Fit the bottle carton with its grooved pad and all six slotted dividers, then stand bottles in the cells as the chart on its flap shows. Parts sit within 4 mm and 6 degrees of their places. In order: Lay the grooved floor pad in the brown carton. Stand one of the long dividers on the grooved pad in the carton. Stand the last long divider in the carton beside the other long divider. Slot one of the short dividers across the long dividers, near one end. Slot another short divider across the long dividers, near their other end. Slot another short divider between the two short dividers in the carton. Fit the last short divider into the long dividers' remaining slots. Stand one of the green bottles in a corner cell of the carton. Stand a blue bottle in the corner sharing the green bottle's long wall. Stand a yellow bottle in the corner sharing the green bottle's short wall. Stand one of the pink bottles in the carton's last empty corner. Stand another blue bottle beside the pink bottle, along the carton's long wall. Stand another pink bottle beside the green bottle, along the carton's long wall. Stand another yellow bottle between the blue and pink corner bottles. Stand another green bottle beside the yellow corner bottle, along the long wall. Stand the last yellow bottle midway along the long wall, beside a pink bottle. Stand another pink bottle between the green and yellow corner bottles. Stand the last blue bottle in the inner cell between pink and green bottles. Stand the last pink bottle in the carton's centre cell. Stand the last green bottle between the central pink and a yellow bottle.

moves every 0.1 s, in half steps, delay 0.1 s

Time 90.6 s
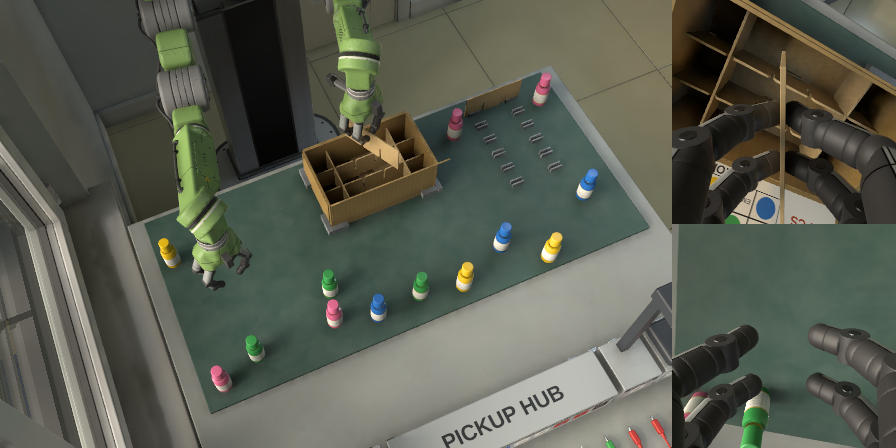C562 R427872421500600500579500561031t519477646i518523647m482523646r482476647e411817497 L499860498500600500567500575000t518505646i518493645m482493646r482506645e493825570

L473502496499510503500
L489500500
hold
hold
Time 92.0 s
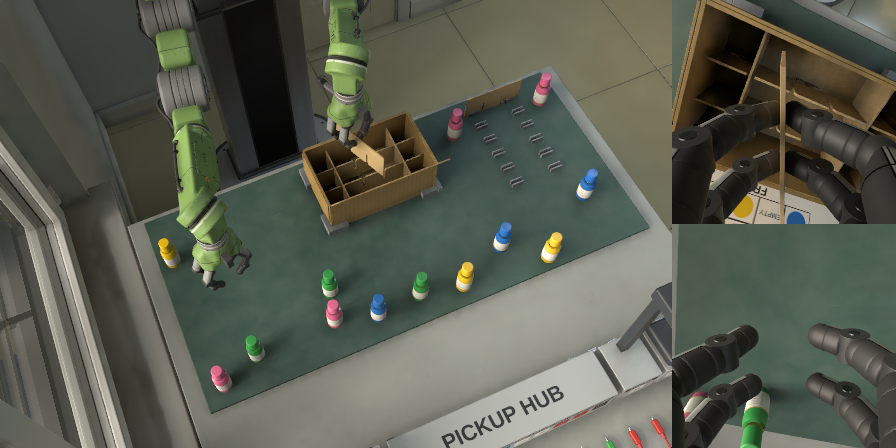C562 R427872421500600500579500561031t519477646i518523647m482523646r482476647e411817497 L494862497499600500571501570000t518505646i518493645m482493646r482506645e492827569

L501530504501508502500e500506506
L505524507500518500500r500470481e500506506
L507516506499528498500
L507512506500536500500
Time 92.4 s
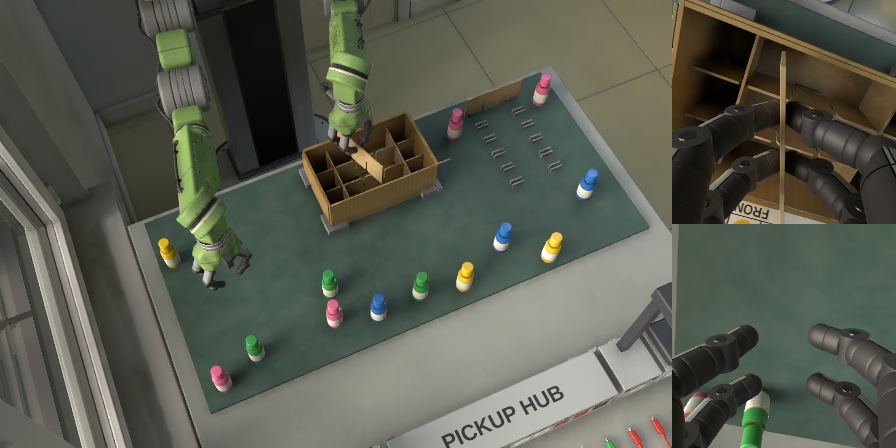C562 R427872421500600500579500561031t519477646i518523647m482523646r482476647e411817497 L495869497498600501576500564000t518505646i518493645m482493646r482506646e492828571

L507514508500536500500
L507514506498530501500
L504516505498524501500
L503522503500514500500
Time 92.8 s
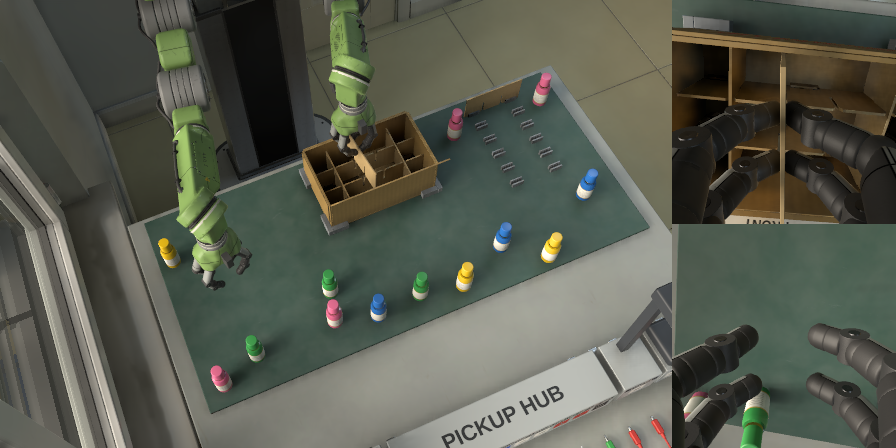C562 R427872421500600500579500561031t519477646i518523647m482523646r482476647e411817497 L496872498499600501590501543000t518505646i518493645m482493646r482506646e492829572

L501528502
L501534502
L499538503
L499540503
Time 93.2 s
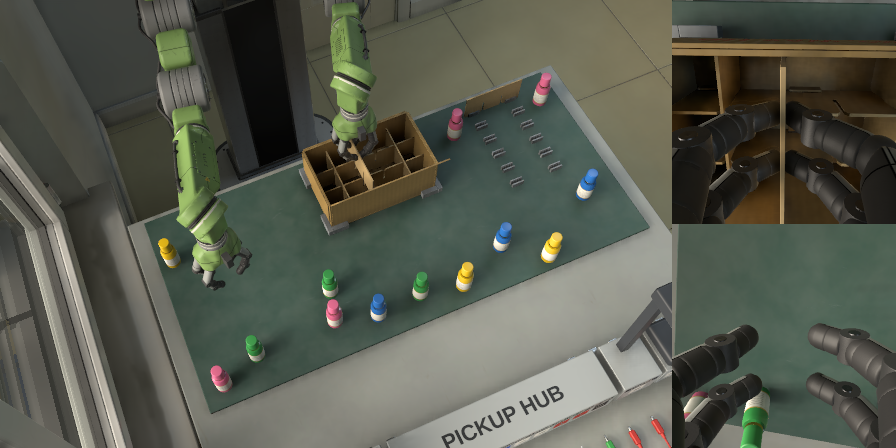C562 R427872421500600500579500561031t519477646i518523647m482523646r482476647e411817497 L496879498499600502593501537000t518505646i518493645m482493646r482506646e492831573

L501540502
L501538502
L501536504
L499528503
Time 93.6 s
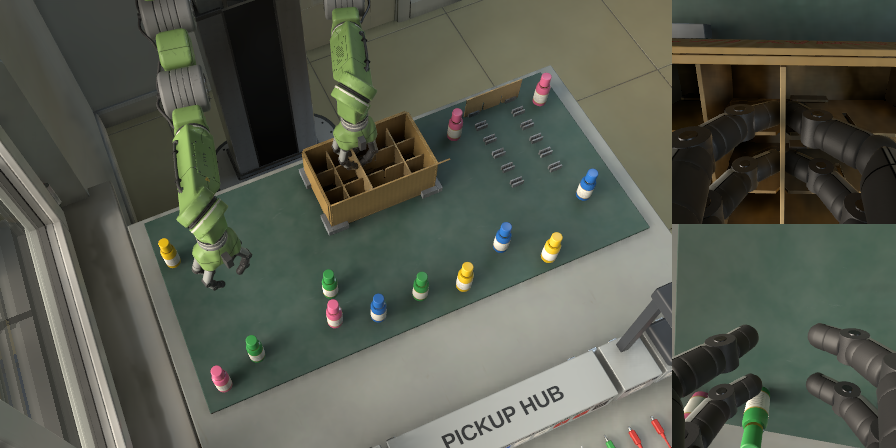C562 R427872421500600500579500561031t519477646i518523647m482523646r482476647e411817497 L496888498499600502593501538000t518505646i518493645m482493646r482506646e492834574

L501520502
L501510502
hold
hold
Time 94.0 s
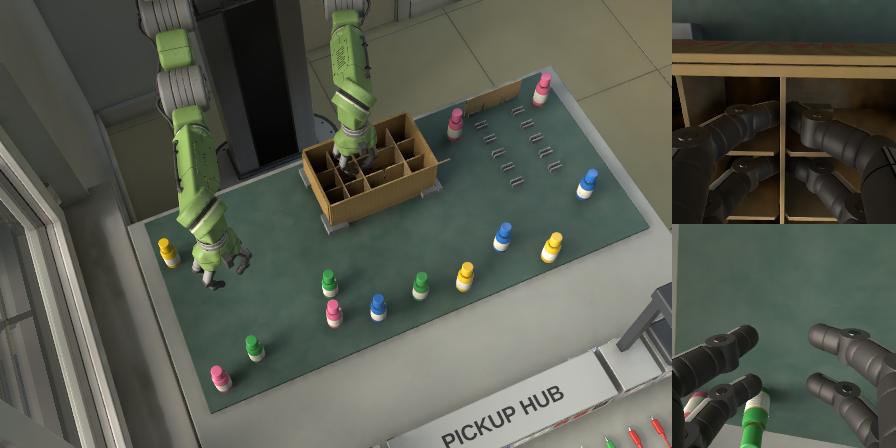C562 R427872421500600500579500561031t519477646i518523647m482523646r482476647e411817497 L496892498499600501593501538000t518505646i518493645m482493646r482506645e492835574

Lt500483490i500525486m500525485r500476486
Lt500494497i500509496m500509496r500491496
L501496502t500501500i500499500m500499500r500501500
Lt500501500i500499500m500499500r500501500
Lt500501500i500499500m500499500r500501500
Lt500502500i500498500m500499500r500502500
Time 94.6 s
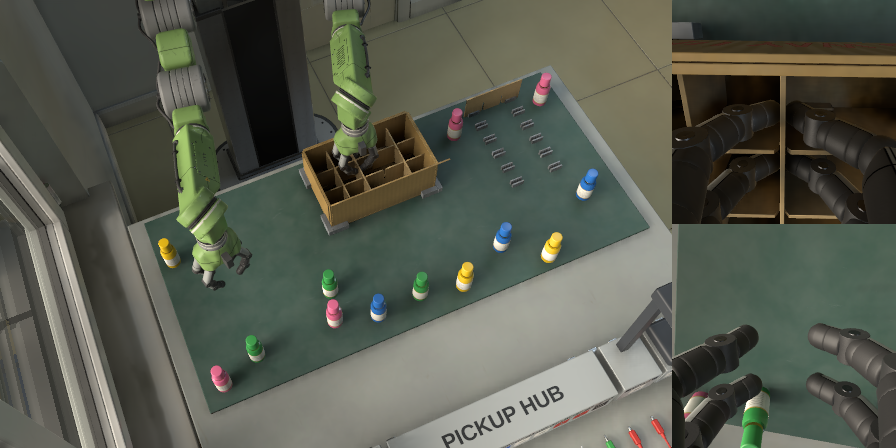C562 R427872421500600500579500561031t519477646i518523647m482523646r482476647e411817497 L496892498499600501593501538001t518508646i518490646m482491646r482508646e492835574

Lt500506500i500495500m500495500r500505500
Lt500506500i500494500m500495500r500506500
Li500497500
L499496503
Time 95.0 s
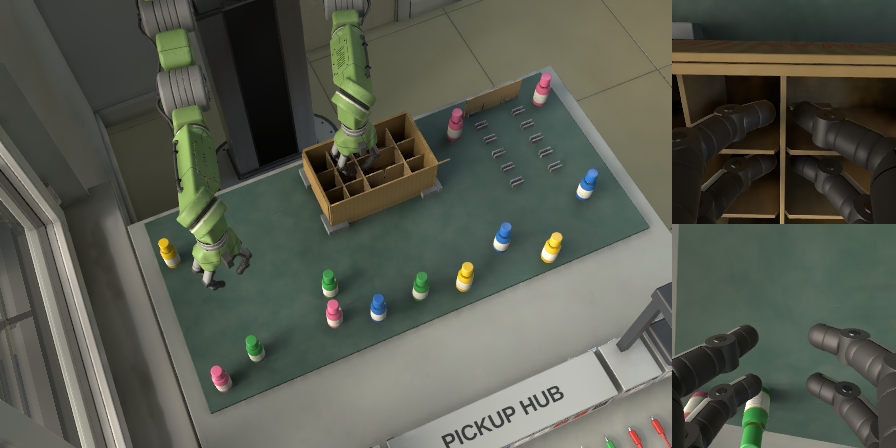C562 R427872421500600500579500561031t519477646i518523647m482523646r482476647e411817497 L496892498499600501593501538012t518513646i518486646m482487646r482513646e492835574

L499480503
L501460502
L501436502
L501424504500496500500
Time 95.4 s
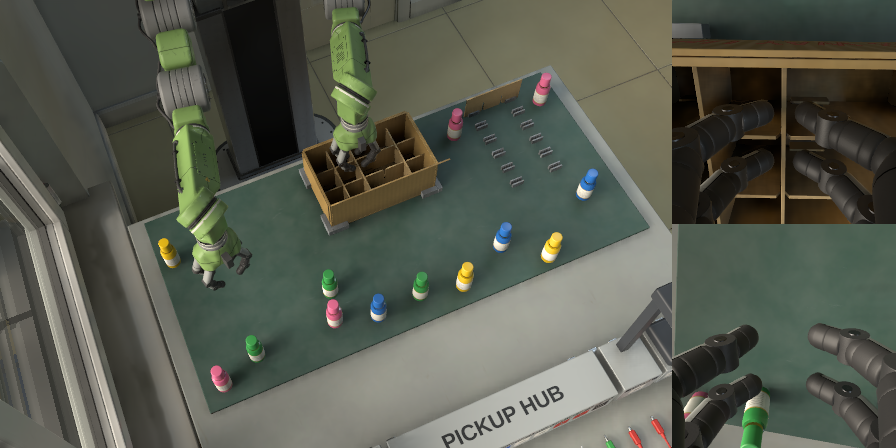C562 R427872421500600500579500561031t519477646i518523647m482523646r482476647e411817497 L496886498499600501593501538013t518514646i518485646m482486646r482515646e492834574

L501432504500494500500
L508448503500490500500
L529462508502480499500
L553470513502472499500
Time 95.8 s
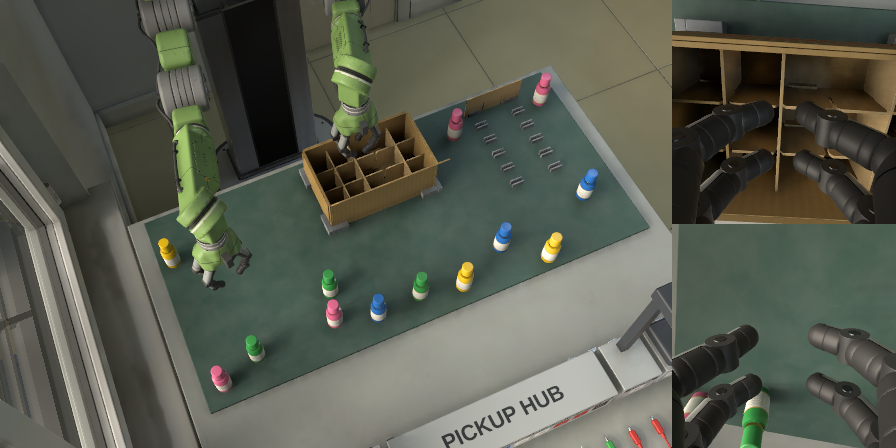C562 R427872422500600500579500561031t519477646i518523647m482523646r482476647e411817497 L498872499499600500590501544013t518514646i518485646m482486646r482515646e492830573

L567478516500466500500
L575482520500464500500
Re501502497 L580484522499464498500e512486502
L582484521499462498500e513486499
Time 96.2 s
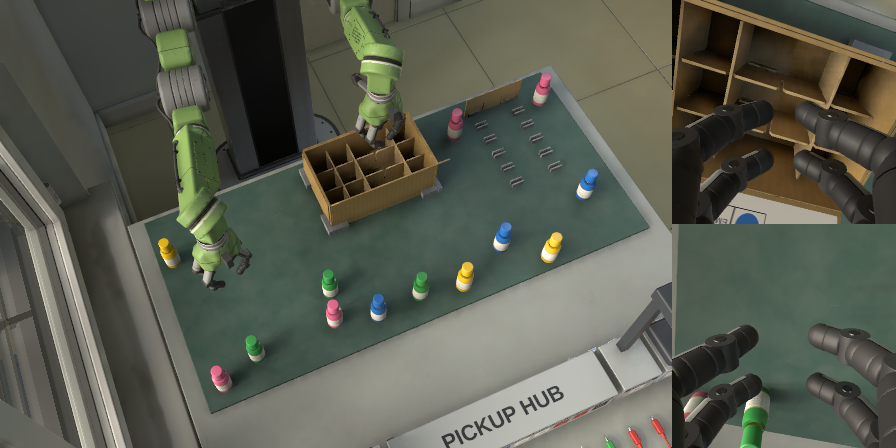C562 R427872421500600500579500561031t519477646i518523647m482523646r482476647e411817497 L513868502498600500576501565013t518514646i518485646m482486646r482515646e494828573

L581488525501462497500e514492497
L583492529501464497500e516496496
L584498533500464500500e516500496
L586504537500462500500e518502497
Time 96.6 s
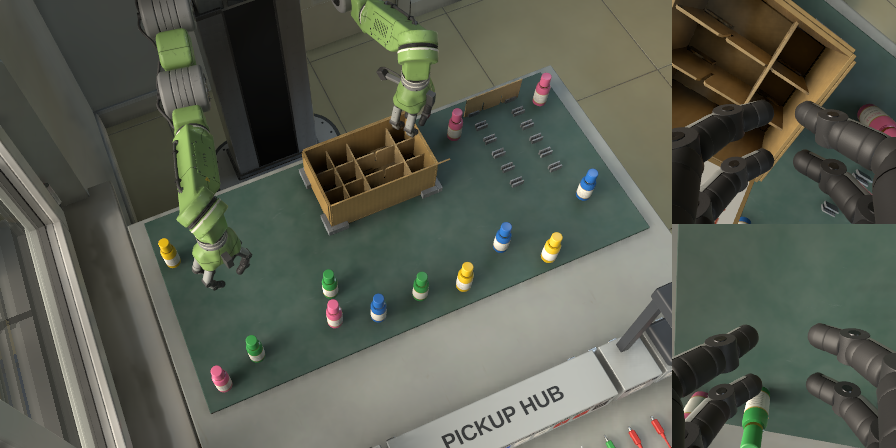C562 R427872421500600500579500561031t519477646i518523647m482523646r482476647e411817497 L531866508499600500554501584013t518514646i518485646m482486646r482515646e497826574

L585512545501462497500
L582518553501464497500
L576520556501464497500
L570522556501462497500
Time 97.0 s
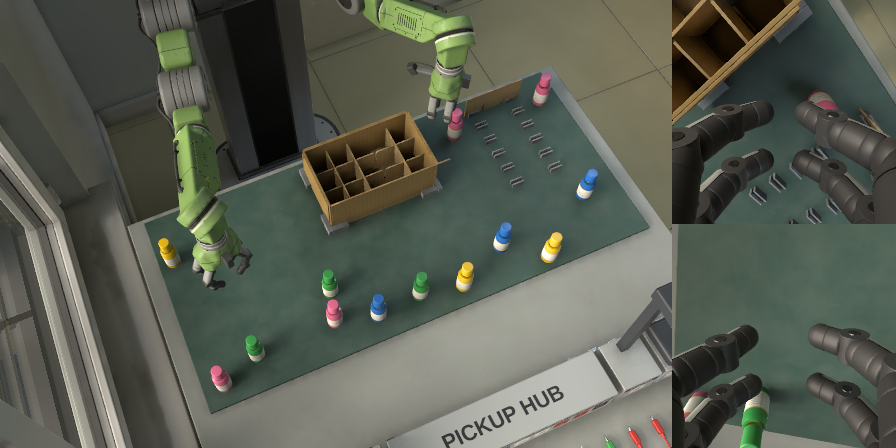C562 R427872421500600500579500561031t519477646i518523647m482523646r482476647e411817497 L549869518499600500529501596013t518514646i518485646m482486646r482515646e501827574

L563524554501462497500
L558522554499464498500
L554522554499464498500
L550524555501464497500
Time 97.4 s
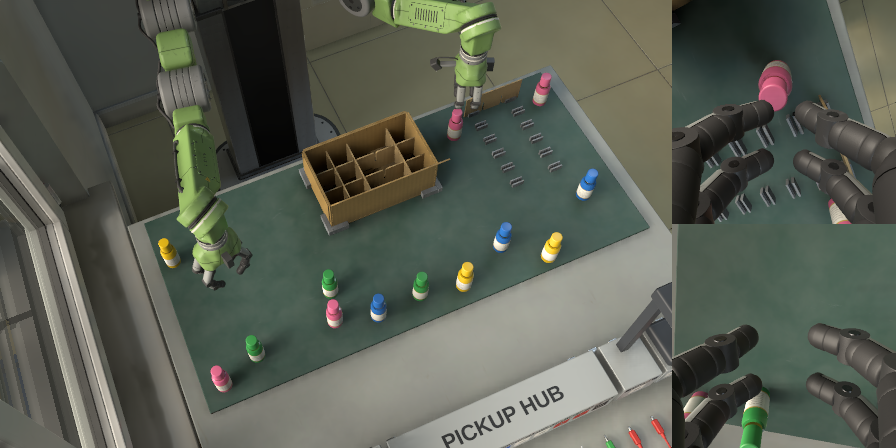C562 R427872422500600500579500561031t519477646i518523647m482523646r482476647e411817497 L563874531499600499500501600013t518514646i518485646m482486646r482515646e504830576

L549526552501464497500
L545526549502464499500
L539526543502468499500
L529526534499474498500
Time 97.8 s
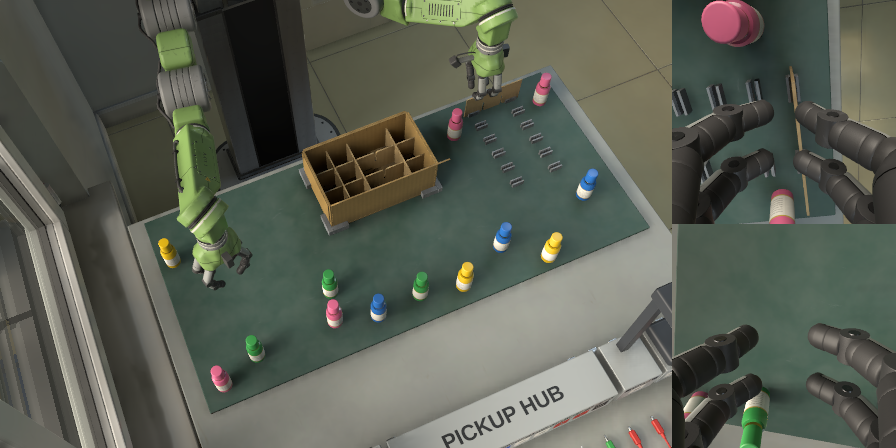C562 R427872422500600500579500561031t519477646i518523647m482523646r482476647e411817497 L574880542499600500473500596013t518514646i518485646m482486646r482515646e507833577

L517520521499482498500
L508514510502490499500
L502508506502496499500
L499502503
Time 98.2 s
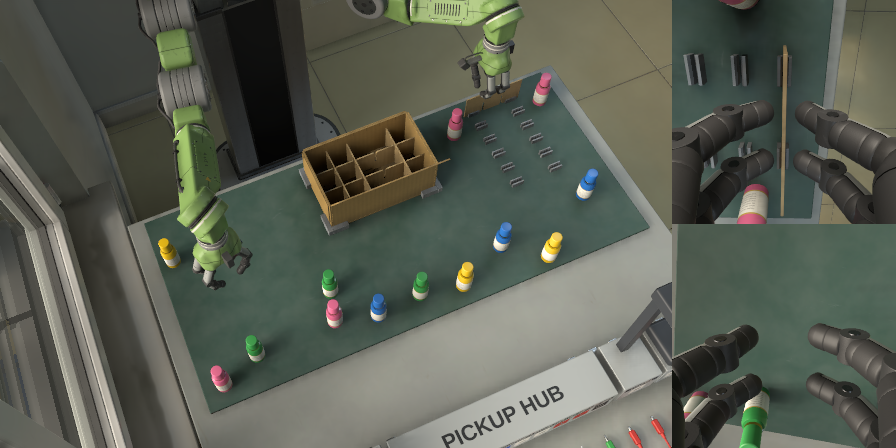C562 R427872422500600500579500561031t519477646i518523647m482523646r482476647e411817497 L577885545500600500462500592013t518514646i518485646m482486646r482515646e508834577

hold
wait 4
L496498501
hold
hold
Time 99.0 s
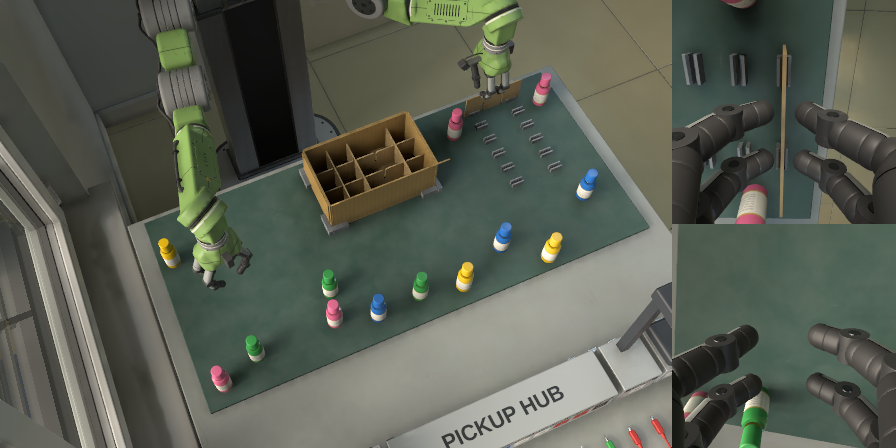C562 R427872422500600500579500561031t519477646i518523647m482523646r482476647e411817497 L577885545500600500462500592013t518514646i518485646m482486646r482515646e508834578

hold
Re501508497 L498512501e500514500
L498524501
L498532501
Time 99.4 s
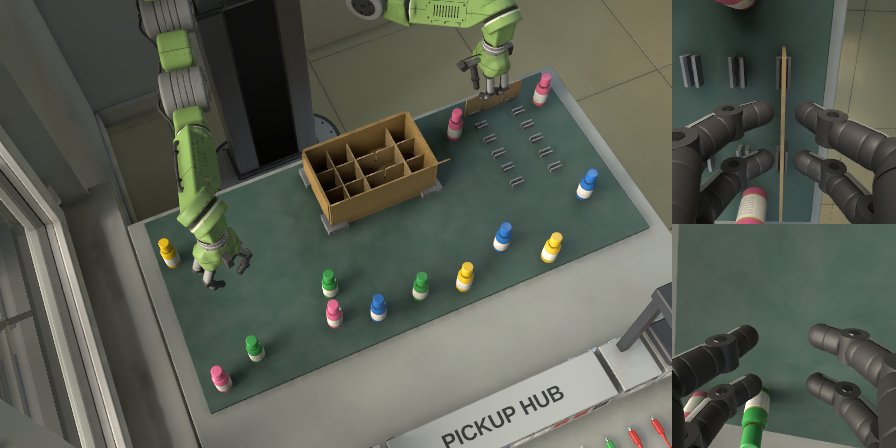C562 R427873422500600500579500561031t519477646i518523647m482523646r482476647e411818497 L577887545500600500462500592013t518514646i518485646m482486646r482515646e508835578

L501536502
L499532503
L499518503
L499508503
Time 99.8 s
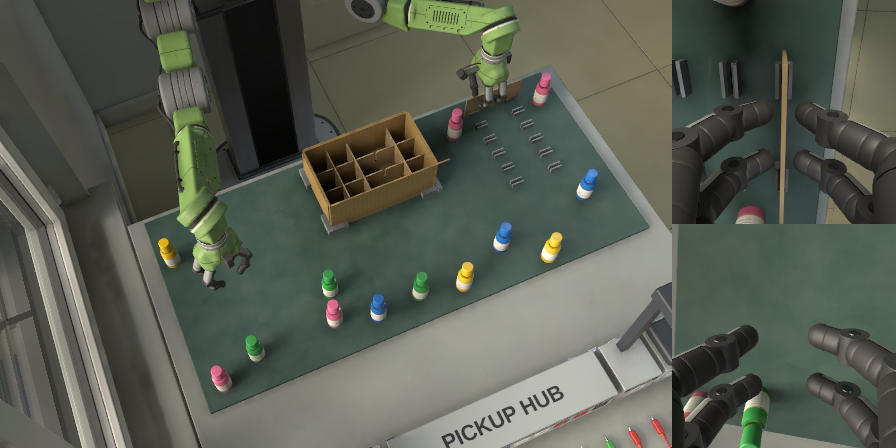C562 R427872422500600500579500561031t519477646i518523647m482523646r482476647e411818497 L577894545500600500462499592013t518514646i518485646m482486646r482515646e508838578

hold
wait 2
Lt500496500i500504500m500505500r500496500
L498500501
Lt500496500r500496500
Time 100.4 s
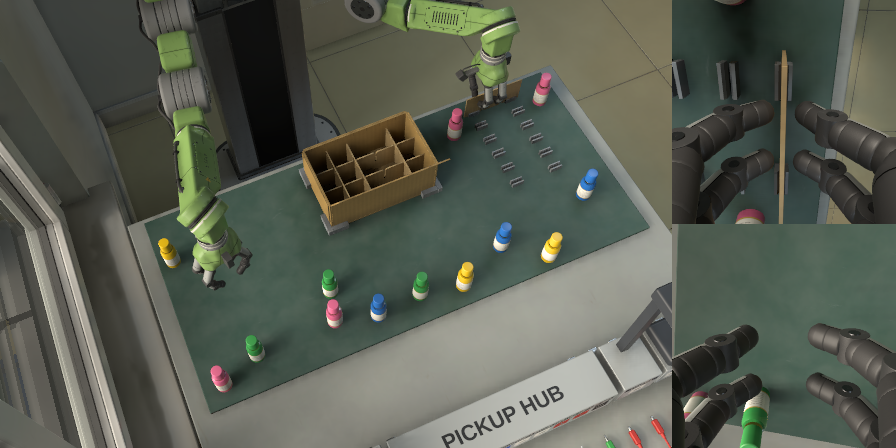C562 R427872422500600500579500561031t519477646i518523647m482523646r482476647e411818497 L577894545500600500462500592011t518513646i518486646m482486646r482514646e507838578

Lt500496500i500504500m500505500r500496500
Lt500496500i500504500m500505500r500496500
Lt500496500m500505500r500496500
Lt500501500i500504500m500500499r500495500
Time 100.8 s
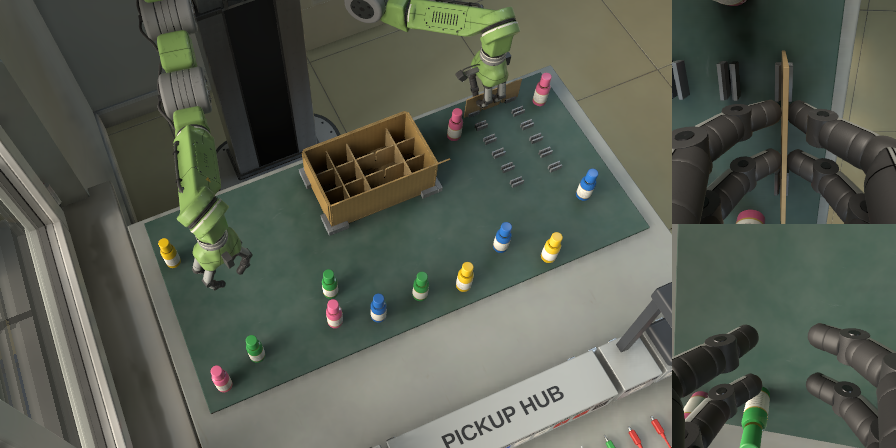C562 R427872422500600500579500561031t519477646i518523647m482523646r482476647e411818497 L577894545500600500462500592001t518508647i518491646m482492647r482509646e507838578

Lt500495498i500507497m500509496r500493497
Lt500486492i500520489m500522488r500481489
Lt500477487i500530481m500533480r500470481
Lt500477486i500531480m500533478r500468479
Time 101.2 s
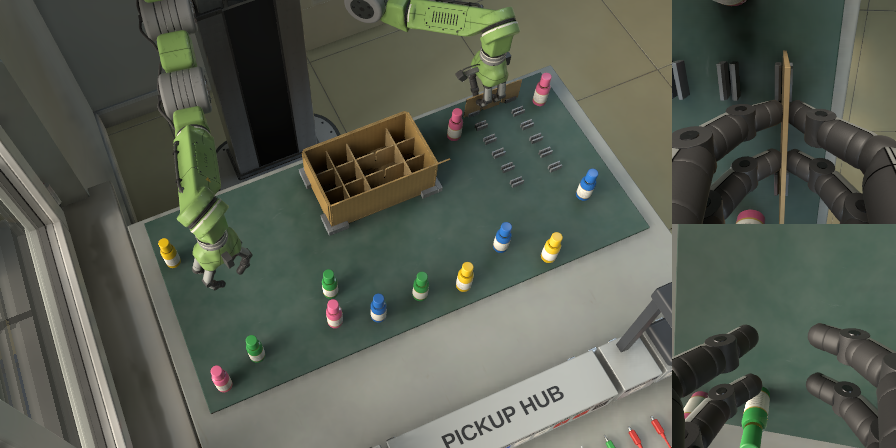C562 R427872422500600500579500561031t519477646i518523647m482523646r482476647e411818497 L577894545500600500462500592000t518507646i518493646m482493646r482507646e507838578

hold
L499500503
hold
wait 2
L498488501
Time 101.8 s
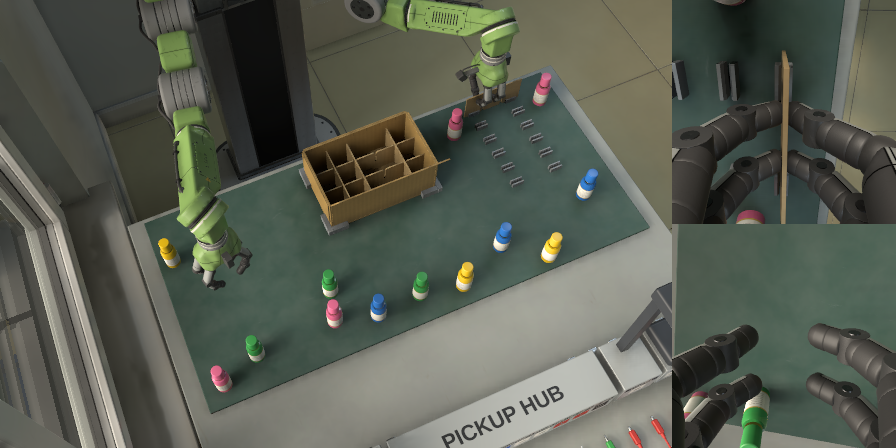C562 R427872422500600500579500561031t519477646i518523647m482523646r482476647e411818497 L577895545500600500462500592000t518506646i518494645m482494646r482507646e507838578

L498474501
L499454503499502498500
L498436501500506500500
L497418499500512500500
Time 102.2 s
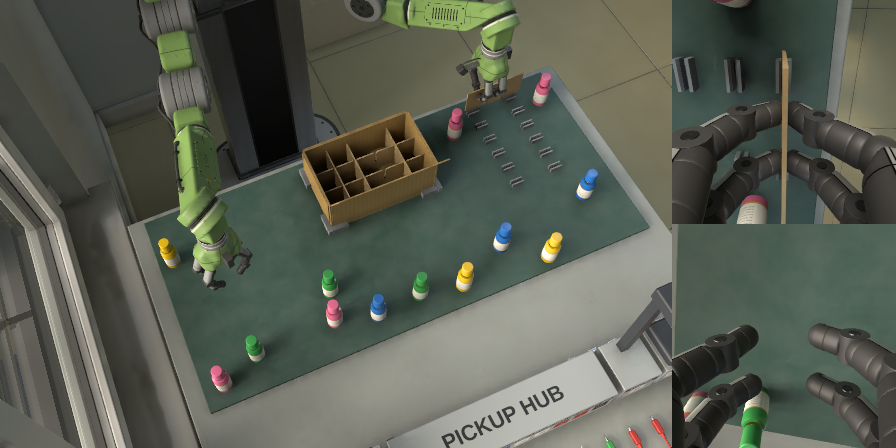C562 R427872422500600500579500561031t519477646i518523647m482523646r482476647e411818497 L577887545501600500463500593000t518506645i518494645m482494646r482507646e507837578

L497408493500518500500
L489416472501526502500
L480432450501532502500
L471450434501534502500
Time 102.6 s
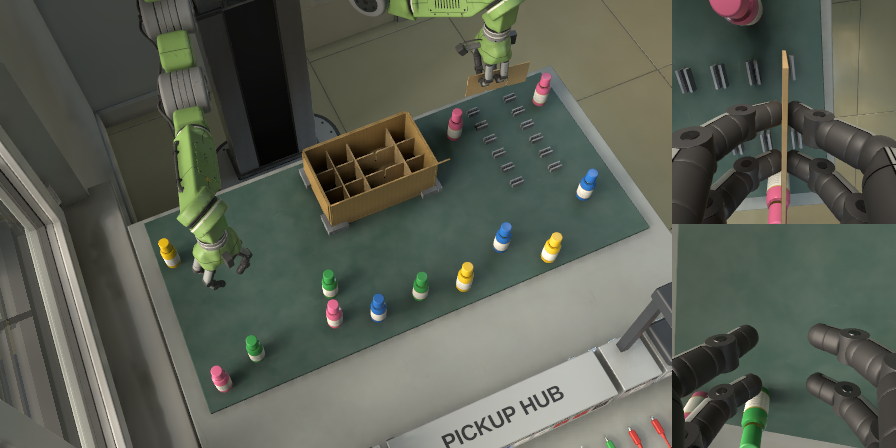C562 R427872422500600500579500561031t519477646i518523647m482523646r482476647e411818497 L575869541500600500479500598000t518506645i518494645m482494646r482507646e510831576

L466462425500534500500
L452470424498534501500
L441474429498534501500
L428480439500532500500
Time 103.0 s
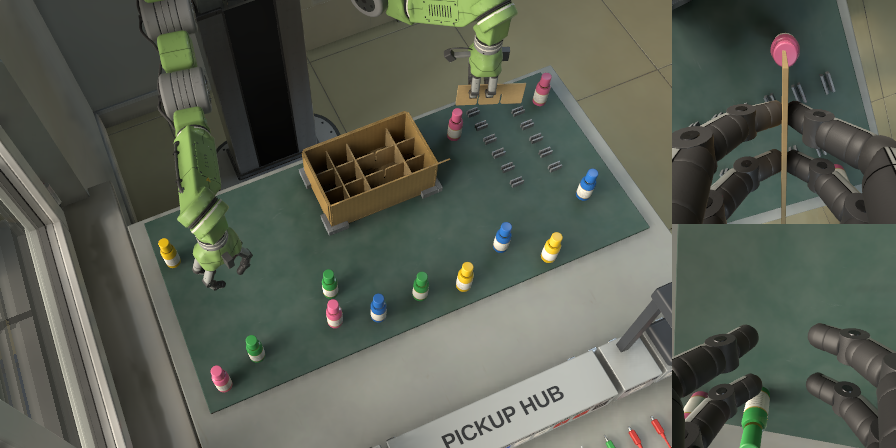C562 R427872421500600500579500561031t519477646i518523647m482523646r482476647e411818497 L567862524500600500505500600000t518506645i518494645m482494646r482507646e510825571

L418484447500530500500
L410488454499530503500
L407490462499528503500
L405492467498528501500
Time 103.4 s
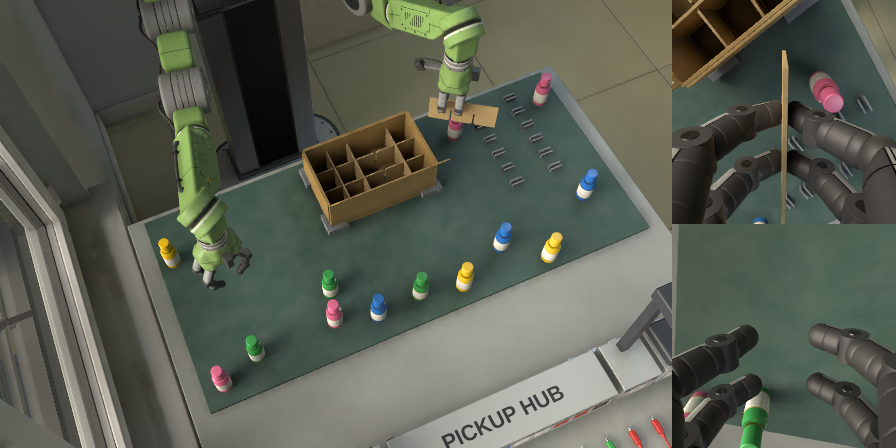C562 R427872422500600500579500561031t519477646i518523647m482523646r482476647e411818497 L549858512500600500528500596000t518506645i518494645m482494646r482507646e505823569

L403492472498528501500
L402492477501530502500
L402492481501532502500
L402498486499532503500
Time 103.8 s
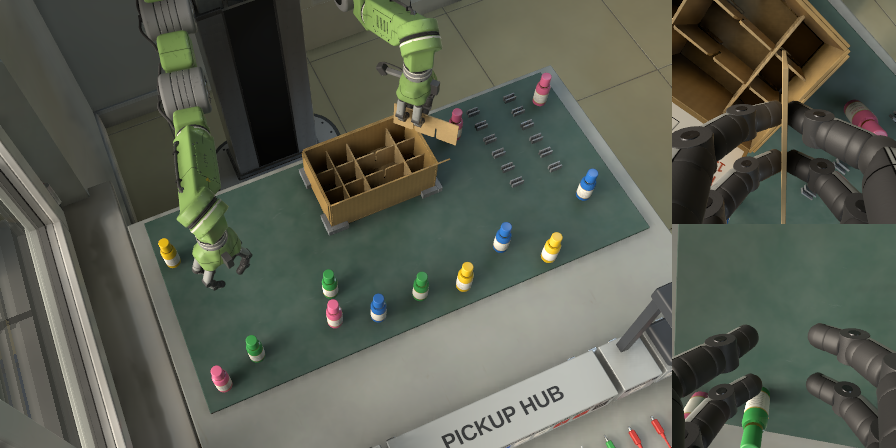C562 R427872422500600500579500561031t519477646i518523647m482523646r482476647e411818497 L528857506501600501548499587000t518506645i518494645m482494646r482507646e498822571

L407502488499532503500
L425508491499528503500
L444516495499522503500
L466520496501514502500
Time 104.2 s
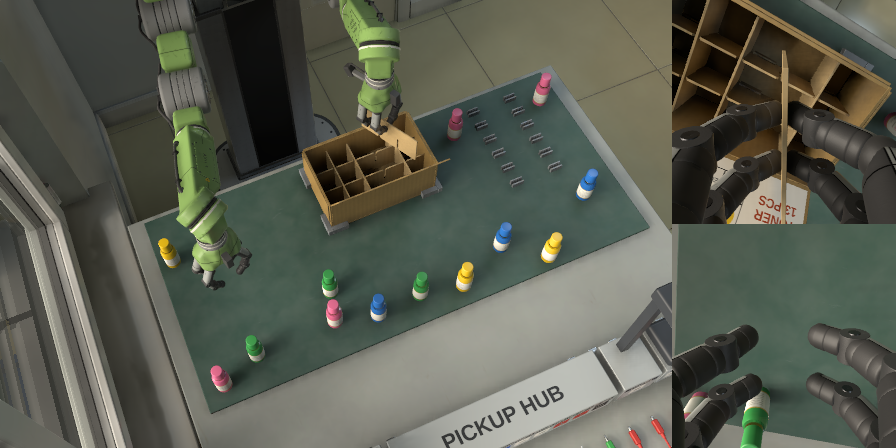C562 R427872422500600500579500561031t519477646i518523647m482523646r482476647e411818497 L509858502500600500567500574000t518506645i518494645m482494646r482507646e494823573

L485518500500508500500
L496510501
hold
hold
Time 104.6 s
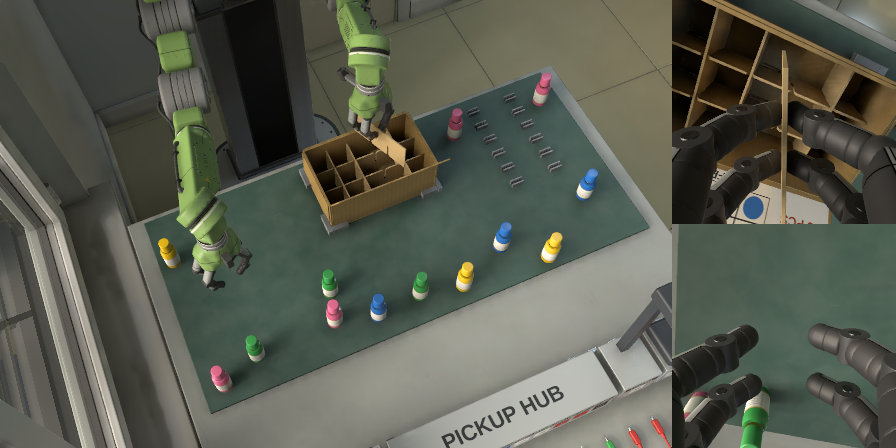C562 R427872421500600500579500561031t519477646i518523647m482523646r482476647e411818497 L506861502500600500571500571000t518506645i518494645m482494646r482507646e493826573

hold
hold
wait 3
L501514504500502500500
L503528501500504500500e500512500
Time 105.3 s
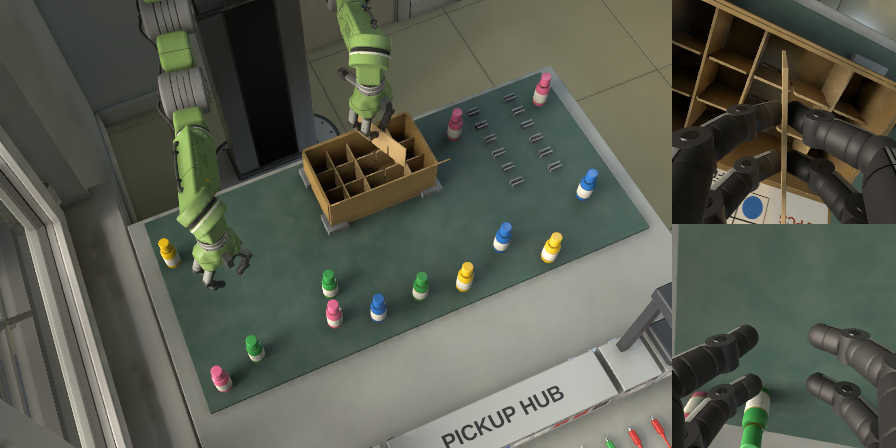C562 R427872421500600500579500561031t519477646i518523647m482523646r482476647e411818497 L506862502500600500571500571000t518506645i518494645m482494646r482507646e494826573

L503532501500506500500e500506504
L501530504500508500500e499504507
L502524506500518500500
L505518507498528501500
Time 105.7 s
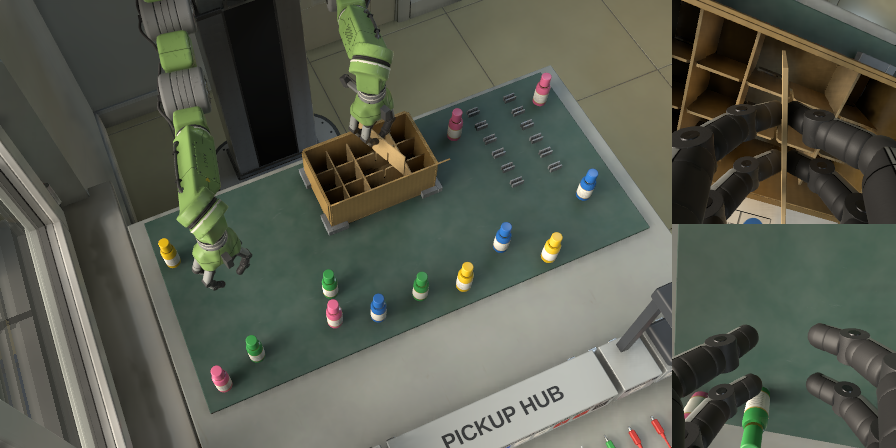C562 R427872421500600500579500561031t519477646i518523647m482523646r482476647e411818497 L507869502500600501575499566000t518506645i518494645m482494646r482507646e493828574

L507514508498534501500
L507512508500536500500
L505512507500532500500
L504516505500524500500
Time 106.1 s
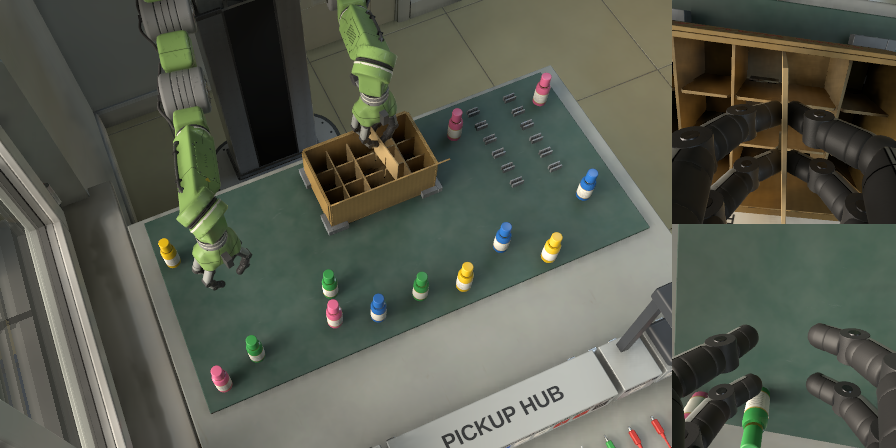C562 R427872422500600500579500561031t519477646i518523647m482523646r482476647e411818497 L508872503500600500589500545000t518506645i518494645m482494646r482507646e493828576

L503522503500514500500t500479488m500532479r500468478
L501528502
L501536502
L501538502
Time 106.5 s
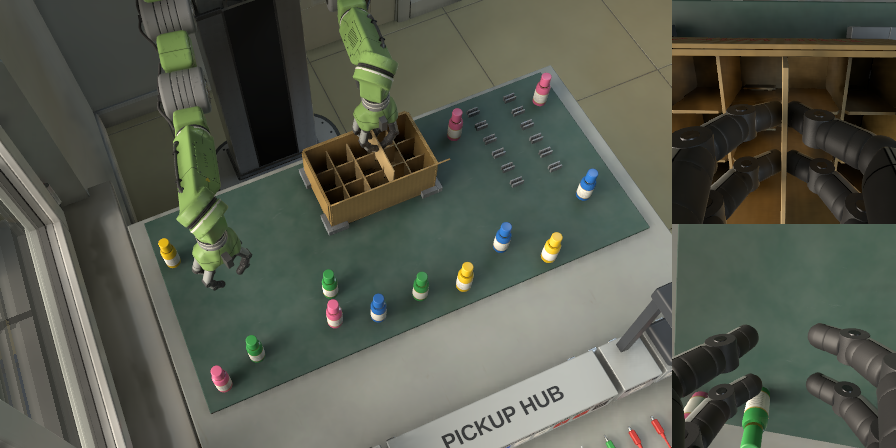C562 R427872421500600500579500561031t519477646i518523647m482523646r482476647e411818497 L508878503500600501593500537000t518506645i518494645m482494646r482507646e493830577

L501540502
L499540503
L499538503
L499536503
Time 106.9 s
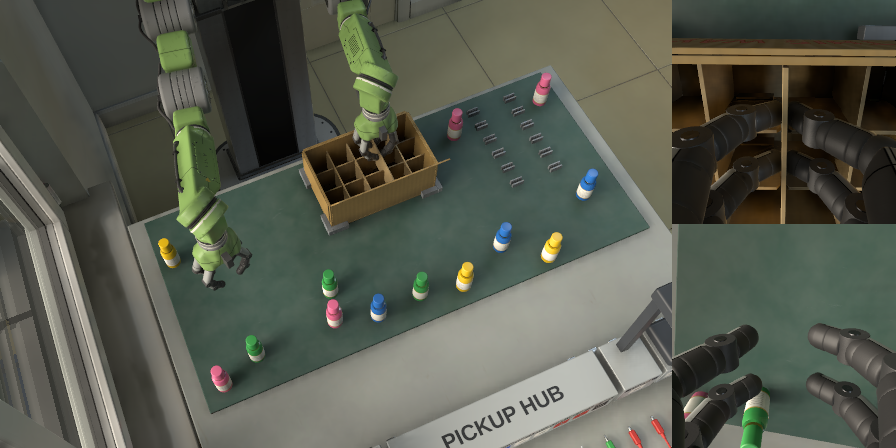C562 R427872421500600500579500561031t519477646i518523647m482523646r482476647e411818497 L508887503500600501593500537000t518506645i518494645m482494646r482507646e493833578

L501528502
L501520502
L499512503
hold
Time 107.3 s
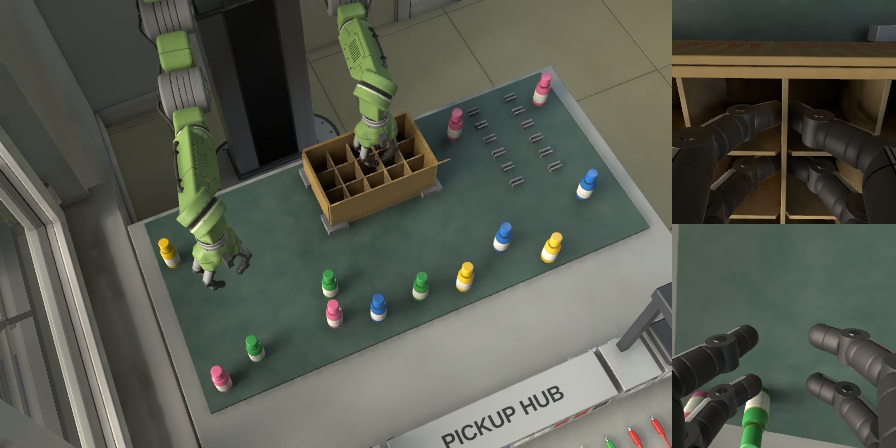C562 R427872421500600500579500561031t519477646i518523647m482523646r482476647e411818497 L508893503500600501593500537000t518506645i518494645m482494646r482506645e493835578

hold
hold
L501500502t500484491i500524486m500525486r500475485
L501498504t500494497i500509496m500509496r500491496
Lt500501500i500499500m500499500r500501500
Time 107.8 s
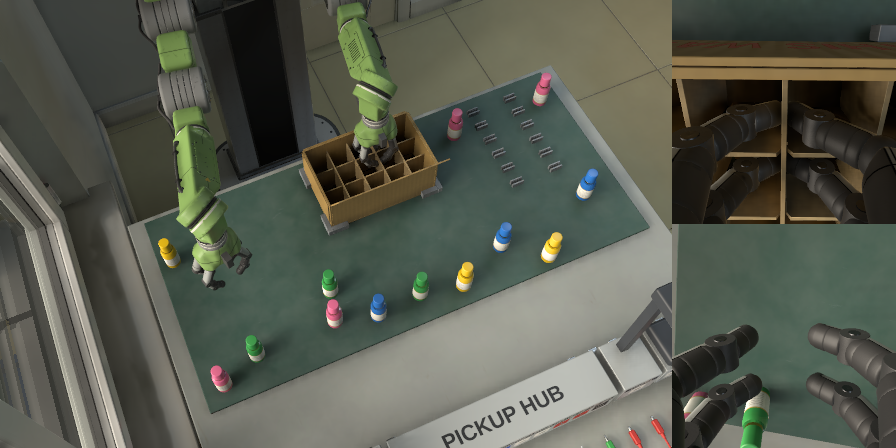C562 R427872422500600500579500561031t519477646i518523647m482523646r482476647e411818497 L508893503500600500593500537000t519506646i518493645m482494646r482507646e493835578

L499498503t500501500i500499500
Lt500501500i500499500m500499500r500501500
Lt500502500i500498500m500498500r500501500
L501498502t500505500i500495500m500494500r500504500
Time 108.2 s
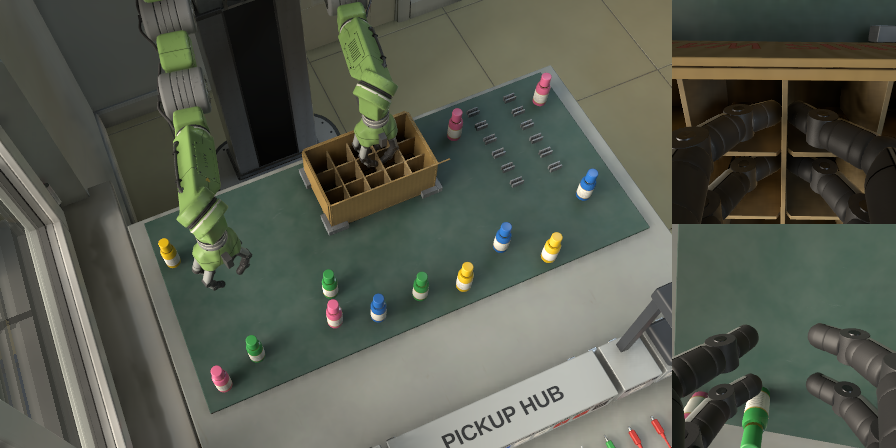C562 R427872421500600500579500561031t519477646i518523647m482523646r482476647e411818497 L508892503500600500593500537001t518509646i518491646m482492646r482509646e493835579

Lt500505500i500495500m500494500r500505500
hold
L501496502t500503500i500497500m500497500r500504500
L499482503t500507500i500492500m500493500r500508500
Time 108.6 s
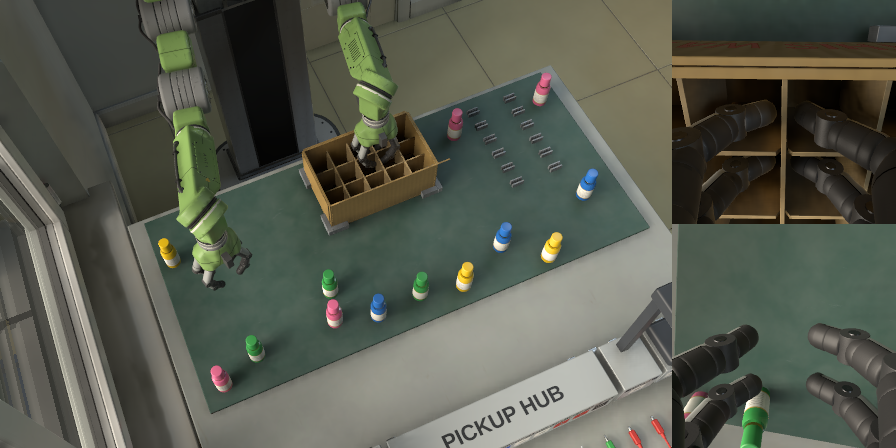C562 R427872421500600500579500561031t519477646i518523647m482523646r482476647e411818497 L508892503500600500593500537011t518514646i518487646m482486646r482513646e493835579

L499464503t500509500i500491500m500491500r500509500
L501438502
L500414500
L500408500499500498500
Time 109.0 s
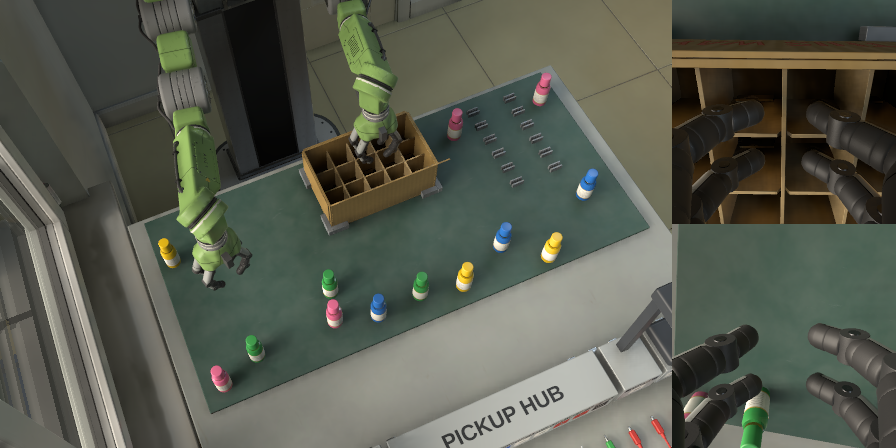C562 R427872421500600500579500561031t519477646i518523647m482523646r482476647e411818497 L508884503500600500593500537028t518522646i518478646m482478646r482522646e493833578

L502412495
L510416472497500499500
L518422449
L525430434497500499500
